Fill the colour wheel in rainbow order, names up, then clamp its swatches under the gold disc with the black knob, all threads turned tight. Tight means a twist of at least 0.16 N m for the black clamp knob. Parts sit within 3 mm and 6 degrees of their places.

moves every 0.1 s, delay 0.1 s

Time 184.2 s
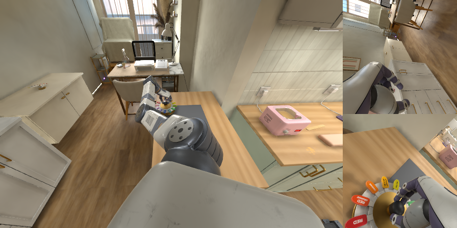C542 R492641442500600500598500520023t515527624i524564625m506565625r490543556l478542551e476595352 L375582182443582502506506400012t515472625i516434626m507457574r490460566l478461559e456556098 E427542

R502500497499511500500
hold
Rt505534486i498484495
hold
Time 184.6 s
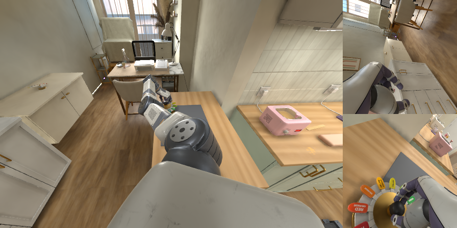C542 R492641442500600500600500506023t513527624i524564625m506566625r490543556l478542551e479588357 L375582182443582502506506400012t515472625i516434626m507457574r490460566l478461559e456556098 E427542

R500499499500500500500
Rt506534486m499484493
hold
R501499499
R500500500500500500500
Rt507534486
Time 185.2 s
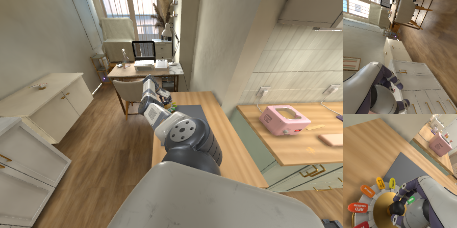C542 R492641442500600500600500506022t513527624i525563625m506566625r490543556l478542551e479588357 L375582182443582502506506400012t515472625i516434626m507457574r490460566l478461559e456556098 E427542

hold
hold
R501500498t507529489i497486495m499486494
R501501497499500501500t503513497i498494498m500494498
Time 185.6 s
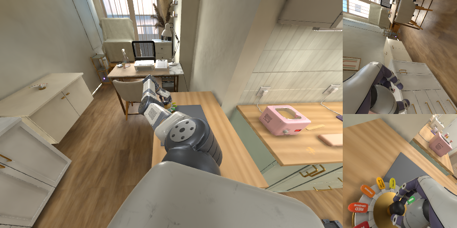C542 R491641442500600501600499506022t513527624i525563625m506566625r490543556l478542551e479588358 L375582182443582502506506400012t515472625i516434626m507457574r490460566l478461559e456556098 E427542

Rt500499500i500501500m500501500
Rt499497500i500503500m500503500
R500501498500500500500t499496500i500504500m500505500
R500501499500497500500t500493500i500509500m500508500r500498504l500498503
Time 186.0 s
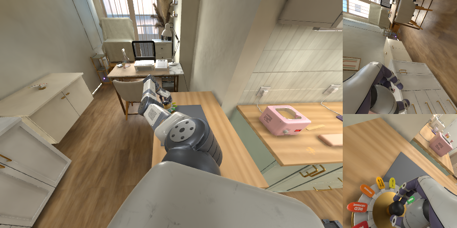C542 R492641442500600500600500507027t514525624i525566625m506567625r490543556l478542551e479589357 L375582182443582502506506400012t515472625i516434626m507457574r490460566l478461559e456556098 E427542

R500500500500484500500i499509500m500505500l500499503
R500500500500470500500t501497500i499505500r500498507l501498506
R499500499500460500500t501500500r500500504l501499503
R500499499500452500500t501501500i499499500r500500504
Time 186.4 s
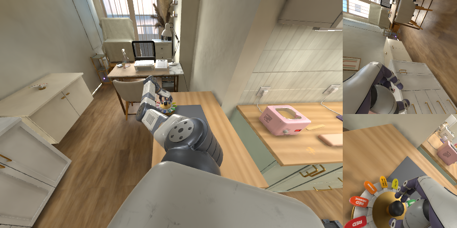C542 R492641442499600500596501527041t514518624i525575625m506574625r490541560l478540554e475596351 L375582182443582502506506400012t515472625i516434626m507457574r490460566l478461559e456556098 E427542

R501499500500445500500t501509500i499493500m500493500r500499504l501499504
R501499500501442500500t501513500i500488500m500488500
R501499500501445499500t500506500i500494500m500494500
R501499500501466499500t501509498i499496499m500497499r500500499l500501500
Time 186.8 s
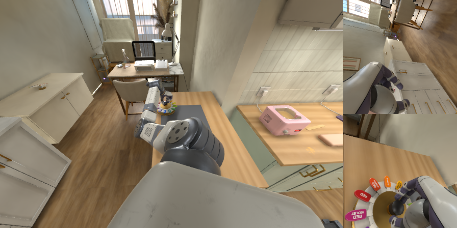C542 R491641442499600499554501584028t515525625i524569626m506568625r490540566l479539559e474610340 L375582183443582502506506400012t515472625i516434626m507457574r490460566l478461559e456556098 E427542

R499500500501486500500t501522492i498490496m500493496r500500497l500500498
Rt503533486i498484494m500487494l501500497
R499499500500502500500r500500497l501500497
R500499501500509500500t503533487i498482495m499485494r500500497
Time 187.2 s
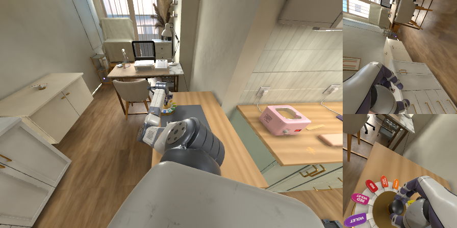C542 R492641441500600500526500596023t516528624i524567625m506566624r490540564l479539558e477613338 L375582182443582502506506400012t515472625i516434626m507457574r490460566l478461559e456556098 E427542

R499500501500517500500t502532487m499485494l501500497
R499500501500521500500r500500497l500500498
R500500501499522500500
R501500500499522500500t508533487r500501497l500500498
